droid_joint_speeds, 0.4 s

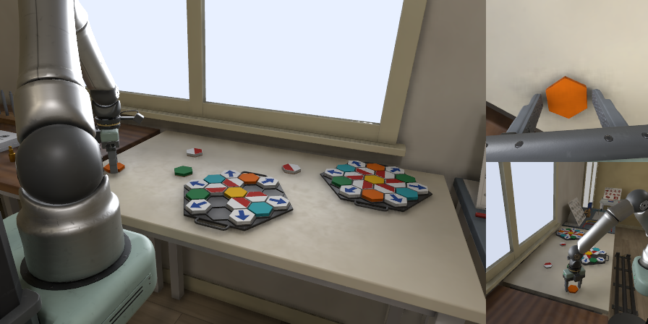R joints -47 43 -16 100 17 39 72, 475 306 858, 0 0 -100, -76 -65 0, 68. Torso joints 535. Base. Camera -302 -412 1295, 86 33 -39, 37 -93 3

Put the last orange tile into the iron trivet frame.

[0.00, 0.00, 0.00, 0.00, 0.00, 0.00, 0.00, 0.59, 0.000, 0.000, 0.000, 0.000]
